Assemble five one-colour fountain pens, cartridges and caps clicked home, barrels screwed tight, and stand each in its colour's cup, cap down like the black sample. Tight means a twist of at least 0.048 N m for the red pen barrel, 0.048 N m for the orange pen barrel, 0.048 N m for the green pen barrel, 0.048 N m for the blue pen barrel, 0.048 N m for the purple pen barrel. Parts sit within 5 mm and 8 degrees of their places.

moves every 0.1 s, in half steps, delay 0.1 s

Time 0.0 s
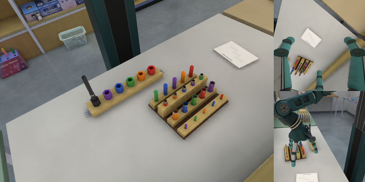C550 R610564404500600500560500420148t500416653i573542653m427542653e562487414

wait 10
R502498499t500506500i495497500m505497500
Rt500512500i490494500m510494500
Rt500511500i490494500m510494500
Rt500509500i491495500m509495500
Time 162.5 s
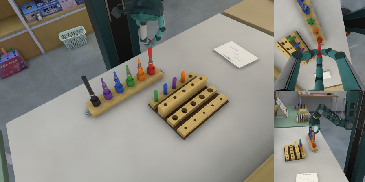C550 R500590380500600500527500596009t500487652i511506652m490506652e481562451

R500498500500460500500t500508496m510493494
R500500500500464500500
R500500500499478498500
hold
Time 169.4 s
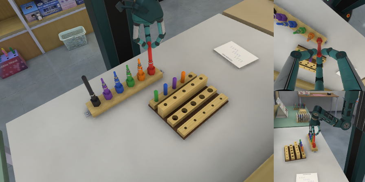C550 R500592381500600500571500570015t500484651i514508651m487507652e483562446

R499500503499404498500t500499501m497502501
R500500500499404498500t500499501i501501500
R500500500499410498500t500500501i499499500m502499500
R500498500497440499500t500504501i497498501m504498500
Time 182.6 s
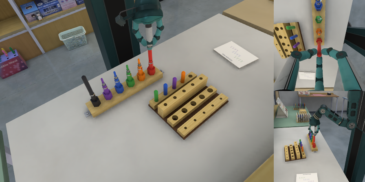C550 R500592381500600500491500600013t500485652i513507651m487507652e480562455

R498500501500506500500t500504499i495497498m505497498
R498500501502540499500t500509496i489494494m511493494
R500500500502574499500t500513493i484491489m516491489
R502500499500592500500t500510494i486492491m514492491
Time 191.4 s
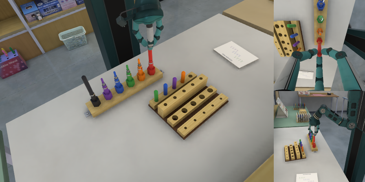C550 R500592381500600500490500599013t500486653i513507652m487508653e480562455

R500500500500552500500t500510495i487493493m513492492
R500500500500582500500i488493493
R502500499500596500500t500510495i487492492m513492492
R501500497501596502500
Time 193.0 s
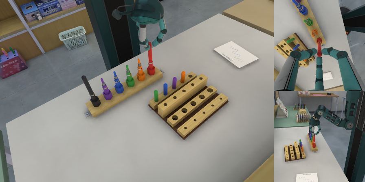C550 R500592381500600501522499598019t500482652i515509652m485509652e480562453

R501500497499452498500t500504500
R502500499499482498500t500504500i496498500m504498500
R500500500500496500500t500504498i495497497m505497497
R498500501500514500500t500508496i490494494m510494494
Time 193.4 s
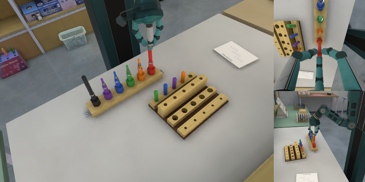C550 R500592381500600500490500599013t500486653i513508653m487507653e480562455

R498500501500552500500t500508496m510494494
R501500502500582500500t500509496i489493494m511493494
R502500499500594500500t500512494i485491491m515491491
R501500497501596502500
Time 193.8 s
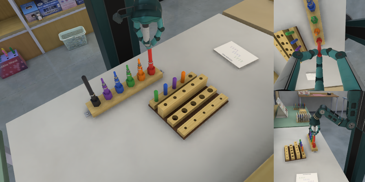C550 R500592381501600500531500595009t500488651i512507651m489507651e481562451

R501500497501596502500i486492492
R502500499500584500500t500507497i491495496m509495496
R500500500500550500500t500501499i498499499m502499499
R500500500501520502500t500499500i501500500m499500500
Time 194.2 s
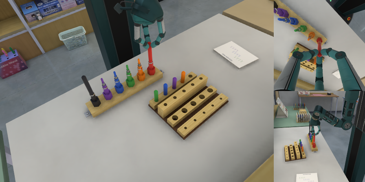C550 R500592381501600500582500558010t500488652i512507652m489507652e485562443

Rt500498500i501501500m499501500
Rt500498500i502501500m498501500
Rt500498500
Ri502501500m498501500
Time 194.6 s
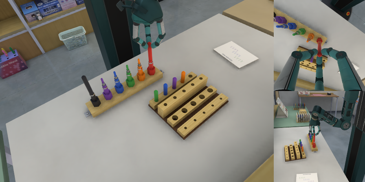C550 R500592381500600500584500554014t500485652i514508652m487508652e485562442

Rt500497500m498501500
R500498500500474500500m498501500
R500500500500436500500i501501500
R499500503500412500500t500499501i501501501
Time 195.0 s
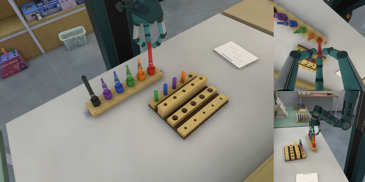C550 R500592380500600500570500571019t500482652i515509652m484509652e484562445

R499500503499404498500
R500500500499404498500m499501500
R500500500499404498500t500501500i499500500
R500498500499428498500t500505500i495497500m503498501
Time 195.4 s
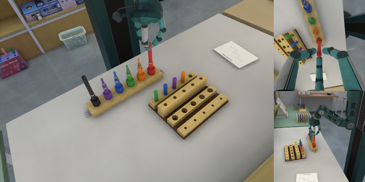C550 R500592381500600501507499600021t500481653i516509653m484510652e480562454

R499498498497462499500
Rm504498500
R500500500500498500500t500504499i496497498m504498498
R500500500500524500500t500501500i499500500m502499500
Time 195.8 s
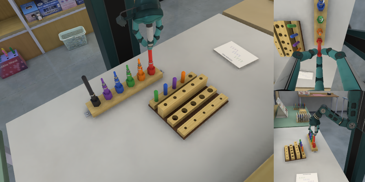C550 R500592381500600500490500600012t500486653i512507653m487508653e480562455

R500502500500562500500m502499500
R501500502500588500500i499500500
R502500499500596500500t500501499m502499499
R501500497500598500500i499499499m502499499
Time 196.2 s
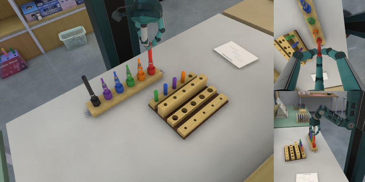C550 R500592381500600500544500590012t500486653i513507653m487507653e481562450

R502500499500598500500m503499499
R502500499500574500500t500495499i504502499m497502499
R502500499501538502500t500494499i505503499m496502499
R500498500503512501500t500494499m495503499
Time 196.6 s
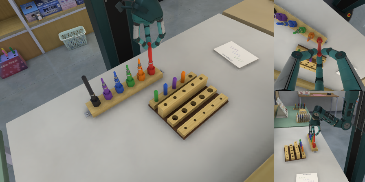C550 R500592380500600499583500555018t500482652i515509652m486508652e485562442

Rt500498500i502501500m497502500
R498500501500474500500t500500501
R500502500500436500500t500501501m500500501
R500500500500412500500
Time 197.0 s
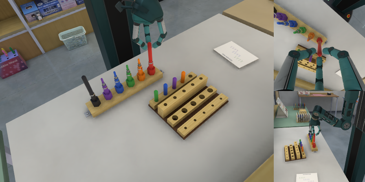C550 R500592381500600500570500571023t500480652i517510652m483510652e483562445

R498498501500404500500
R498500501499404498500
R500500500499404498500t500501500m501499500
R502500499497428499500t500505500i497498501m505497500
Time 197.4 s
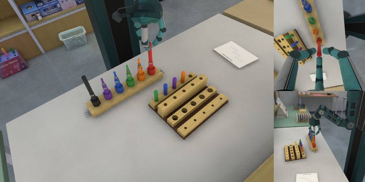C550 R500592381500600501507499600022t500481653i517510652m483510653e480562454

R502500499497462499500t500505500
R500500500t500504500i496498500
Rt500503499i496498498m504498498
R498500501500524500500t500507497i491495495m509495495
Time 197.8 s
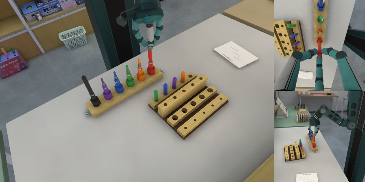C550 R500592381500600500490500600013t500486653i514508653m488507653e480562455

R498500501500562500500t500509495i488493493m512493493
R500500500500588500500t500508496i490494494m511494494
R502500499500596500500
R502498499500598500500t500509496i489494494m512493493
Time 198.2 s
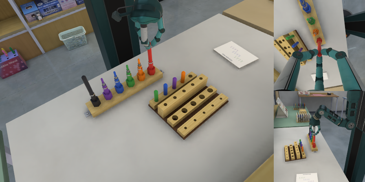C550 R500592381500600500544500590009t500487652i512507651m489506652e481562450

R502498499500596500500
R501500497501574502500t500504498i495497497m506497497
R500500500503538501500t500499500i501500500m499500500
R500500500502512499500
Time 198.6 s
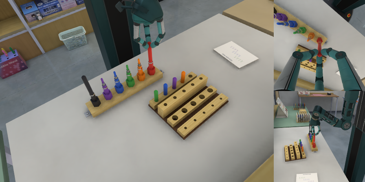C550 R500592381500600500583500556011t500487652i513507652m489506652e485562442

R500500500500502500500t500498500i501501500m498501500
R500500500501476502500t500498500i502501500m498501500
R500500500501436502500t500497500i502501500m498501500
R498500501500412500500m497502500
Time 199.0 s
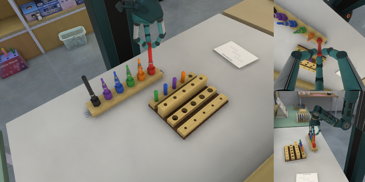C550 R500592380500600501570500571016t500484652i515509652m487508652e484562445

R499500503499404498500t500498500
R501500502499404498500t500498500i501501500
R500500500499404498500t500500501i501501501
R499498498499426498500t500504501i497498501m503498501
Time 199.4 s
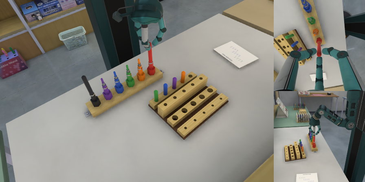C550 R500592381500600501508499600020t500482652i516509652m484509652e480562454

R501498497497462499500
R500500500498488501500i496498500m504498500
R500500500500498500500t500506498i494497497m506497497
R500500500t500501500i498499500m502499500
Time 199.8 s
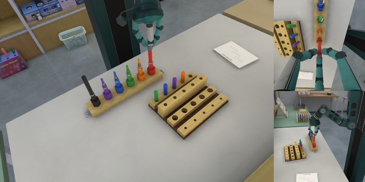C550 R500592381500600500490500600012t500486653i513507653m487507653e480562455

Ri499499500m501499500
hold
R500500500500504500500t500500499
R500500500500536500500i498499499m502499499
R500500500500572500500t500501499
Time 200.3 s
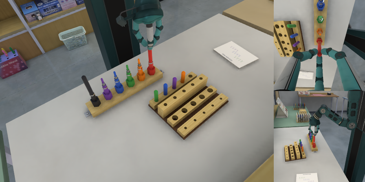C550 R500592381500600500494500600013t500486653i513507653m487507653e480562455

R500500500500592500500
R500500500500596500500i498499499m502499499
R502500499500596500500
R502500499500592500500t500499499i500500499m500500499
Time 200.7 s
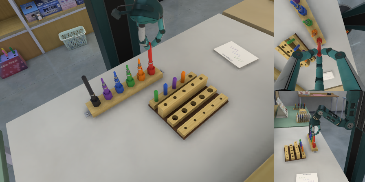C550 R500592381501600500557500582012t500486653i512507653m488507653e482562447

R502500499501564502500t500495499i504502499m497502499
R500500500501528502500t500495499m496502499
Rt500496500i504502500m496502500
R498500501502498499500t500499501
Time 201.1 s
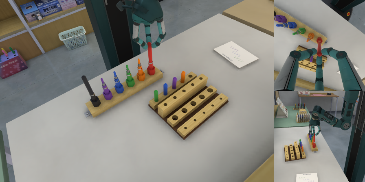C550 R500592381500600499584500555019t500481652i515509652m485509652e485562442

R500500500502466499500
R500500500500428500500
R500500500500406500500
R500500500500402500500
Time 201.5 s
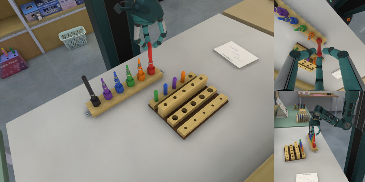C550 R500592381500600501560499580022t500481653i517510652m483510652e482562448

R500500500499404498500
R500500500497408499500t500502500i499499500m501499500
R500498500497436499500t500505500i496498500m503498500
R500498500499472498500t500505500
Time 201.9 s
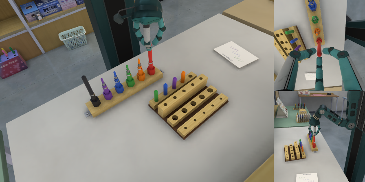C550 R500592381500600500497500600021t500482653i516509652m484509652e480562455

R500500500500492500500t500504500i496498500m504498500
R500500500500504500500t500502499i498499499m503498499
R498502501500536500500t500507497i492495496m508495496
R498500501500572500500t500511494i486492492m513492492
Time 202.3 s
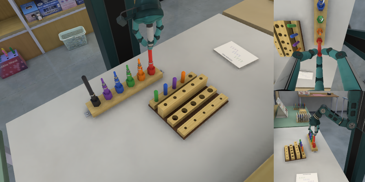C550 R500592381500600500494500600012t500486652i513507652m487507652e480562455

R500500500500592500500t500511494m513492492
R501500497500596500500t500511494i486492492m514492492
R502500499500596500500
R502500499500592500500t500509496i489494494m511493494
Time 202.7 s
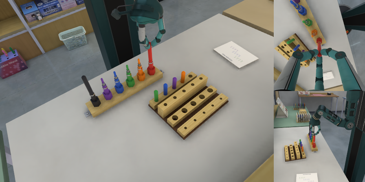C550 R500592381501600500557500582009t500488651i511506651m488507651e482562447

R502500499501564502500t500503499i496498498m504497498
R502500499501530502500t500499500i501500500m499500500
R500500500i501501500
R498500501500496500500t500498500i501501500m498501500
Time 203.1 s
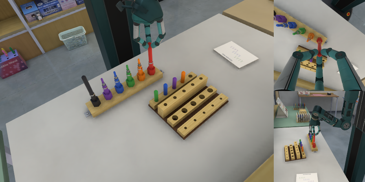C550 R500592381500600500584500555012t500487652i512507652m487507652e485562442

R500500500500464500500t500498500i502501500
R500500500500428500500m498501500
R500500500500408500500t500498500
R499500503500404500500t500497500i502501500
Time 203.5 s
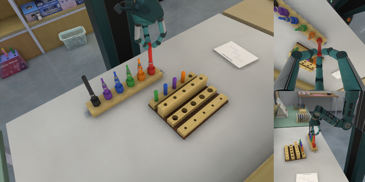C550 R500592381500600500560500580016t500484652i514508652m486508652e482562448

R498500501500404500500i502501501m499501501
R500498500499408498500t500501501i500500501m500500501
R502498499499436498500t500504501i497498501m503498501
R499500498497470499500i496498500
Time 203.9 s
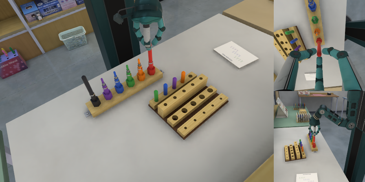C550 R500592381500600501497499600019t500483653i516509653m485509653e480562455

Rt500504498i494497497m506497497
R500500500500504500500t500501500i498499500m502499500
R501500502502536499500
R500500500500572500500t500502499i498499499m503498499
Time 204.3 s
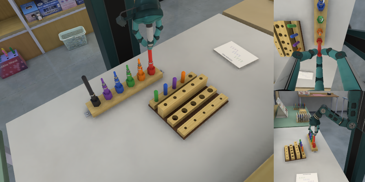C550 R500592381500600500494500600012t500486653i513507653m487507653e480562455

R500500500500592500500t500506497i493496496m508495496
R502500499500596500500i492496495m508495495
R502500499500598500500t500505498i494497497m506497497
R501500497501594502500t500503499i496498498m504498498
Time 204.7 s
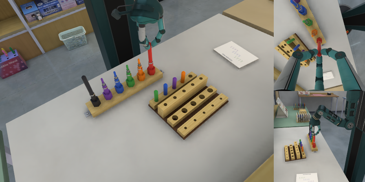C550 R500592381501600500557500582010t500486652i512507652m489507652e482562447

R499498498501564502500t500501499i499499499m501499499
R500498500501528502500t500499500i501500500m499500500
Rt500499500i501501500
Rt500498500i501501500m499501500
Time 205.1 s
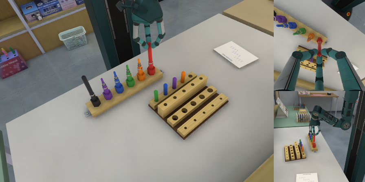C550 R500592381500600500584500555013t500485652i513507652m487507653e485562442

R500500500500500500500t500498500i502501500m498501500
Rt500497500i503502500m497502500
Rt500497500m497502500
R500500500502496499500
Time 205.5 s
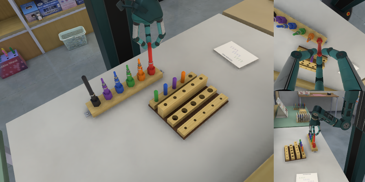C550 R500592381500600500584500555018t500482652i515509652m485509653e485562442

R500500500502464499500
R500500500500428500500
R499500503500408500500
R499500503499404498500
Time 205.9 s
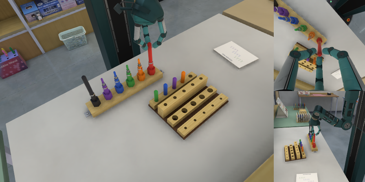C550 R500592380500600501560500580021t500481652i516509652m484509653e482562448

R498500501499404498500
R500500500497408499500t500502500i499499500m502499500
R501500497497436499500t500505500i496498500m504497500
R499500498499472498500t500505500
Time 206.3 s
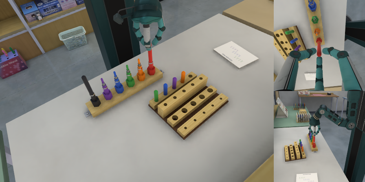C550 R500592381500600500497500600020t500482652i516509652m484509653e480562455

R500500500500492500500t500501500i499500500m501499500
R500500500500504500500t500504498i494497497m506496497
R500500500500536500500t500508496i489494494m511493494
R498500501500572500500t500513494i484491491m516491490
